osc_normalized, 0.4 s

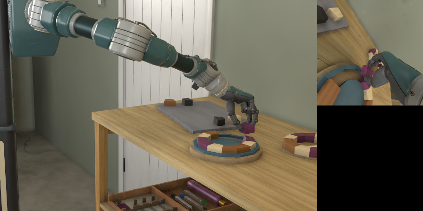R 663 -359 76, 20 -33 -92, 97 22 13, 27, tips 15 25 124, 24 67 125, 6 67 125, -10 42 56, -22 42 51. Base. Camera -103 -1838 565, 29 92 -25, 95 -30 2

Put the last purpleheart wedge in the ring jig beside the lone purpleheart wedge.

[0.002, -0.006, -0.005, 0.003, -0.011, 0.000, 0.75, 0.000, 0.000, 0.000, 0.000, 0.000, 0.000, 0.000, 0.000, 0.000, 0.000, 0.000, 0.000, 0.000, 0.000, 0.000, 0.000, 0.000, 0.000]
